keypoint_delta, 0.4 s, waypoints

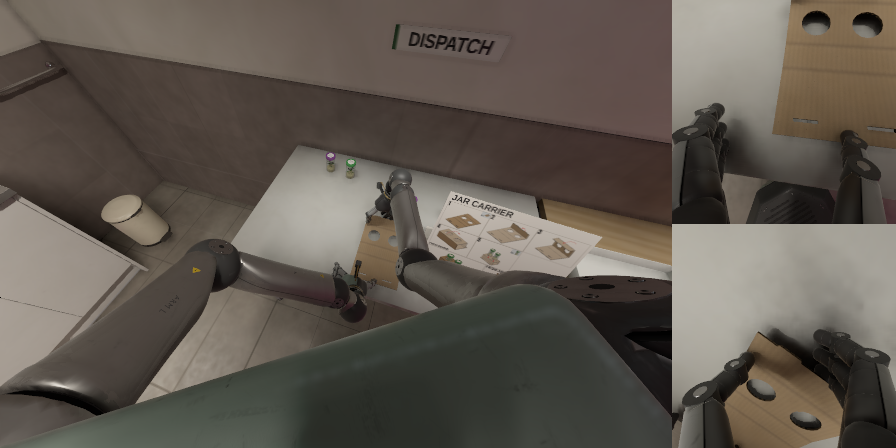R 178 781 560, -18 98 1, 92 17 36, 67, tips 0 -43 145, 23 42 147, 0 42 147, -23 44 147. L 67 791 305, 10 74 66, 96 9 -25, 126, tips 0 76 145, 23 -74 147, 0 -74 147, -23 -74 147. Base. Head -16 56. Camera 815, 0 83 56, 100 0 0

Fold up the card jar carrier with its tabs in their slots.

R470509482555524490555484517t500500500i500501500m500500500r500495500 L503514501473510506492486501t500484506r500500500 B500500500
